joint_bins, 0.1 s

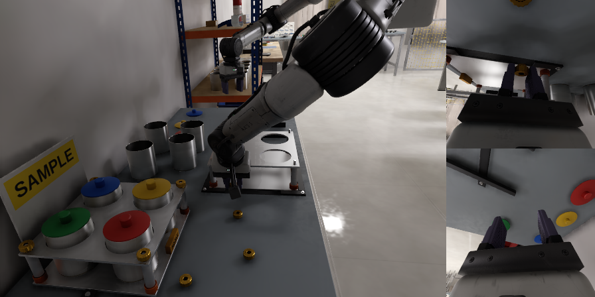R joints 46 62 -75 115 61 -77 -64, 399 -313 180, 0 0 -100, 89 46 0, 59. L joints 57 48 -105 92 86 -38 121, 416 231 54, -5 -39 -92, 99 -14 0, 23. Torso joints 536. Base. Camera 421 908 471, 3 -91 -42, -100 0 -5

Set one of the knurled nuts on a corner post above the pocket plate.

128 128 128 128 128 128 128 161 136 131 129 142 124 120 140 39 128 128 128 128
